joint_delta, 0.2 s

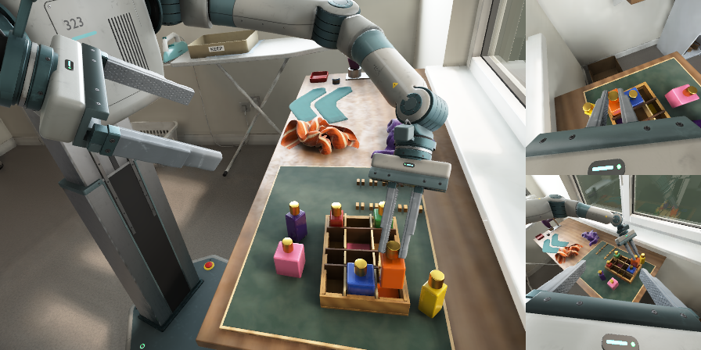R joints 46 57 -21 141 -90 73 29, 475 -162 459, 36 71 -60, 74 -61 -28, 128. L joints 75 24 -98 69 -58 45 -64, 707 0 155, 1 -67 -74, -100 -2 0, 23. Torso joints 811. Camera 775 -442 636, -49 67 -56, 85 50 -15

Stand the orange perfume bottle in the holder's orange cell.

L482490507473506509475477
